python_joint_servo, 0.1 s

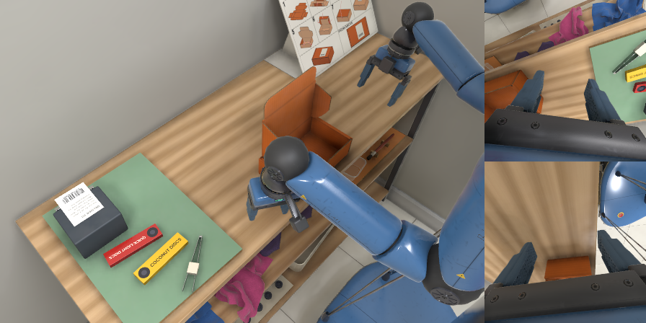R joints 19 1 104 18 -105 -103, 439 -273 104, 8 28 -96, -100 3 -7, 94. L joints 12 -11 125 6 -104 -42, 388 260 146, 19 -6 -98, 52 85 5, 63. Torso joints 790. Base. Camera 94 630 890, 44 -45 -78, -72 -69 -1
right.servo_j([0.338, 0.024, 1.808, 0.306, -1.838, -1.806])
right.gripper.move(0.094)
left.servo_j([0.212, -0.197, 2.183, 0.097, -1.808, -0.739])
left.gripper.move(0.063)
torso.move(0.790)
base.move(0.000, 0.000, 0.000)

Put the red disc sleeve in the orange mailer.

right.servo_j([0.339, 0.023, 1.808, 0.306, -1.836, -1.807])
left.servo_j([0.350, -0.212, 2.212, 0.107, -1.781, -0.629])
left.gripper.move(0.092)
